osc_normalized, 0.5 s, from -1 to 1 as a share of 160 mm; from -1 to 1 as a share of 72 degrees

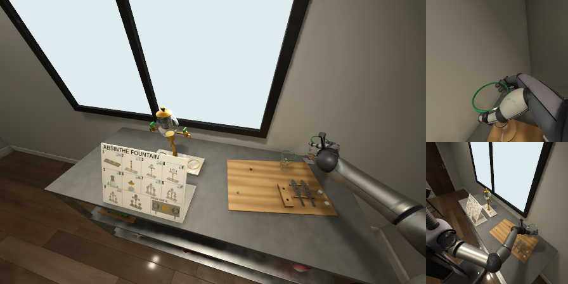R 617 -489 259, 90 1 -43, 1 -100 0, 63, tips 12 3 105, 17 79 106, 3 78 105, -10 75 102. Base. Head 0 41. Camera 135 -4 689, 76 0 -66, 0 -100 0

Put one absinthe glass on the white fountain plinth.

[-0.047, 0.600, 0.044, 0.003, 0.002, 0.132, -0.20, 0.000, 0.000, 0.000, 0.000, 0.000, 0.000, 0.000, 0.000, 0.000, 0.000, 0.000, 0.000, 0.000, 0.000, 0.000, 0.000, 0.000]
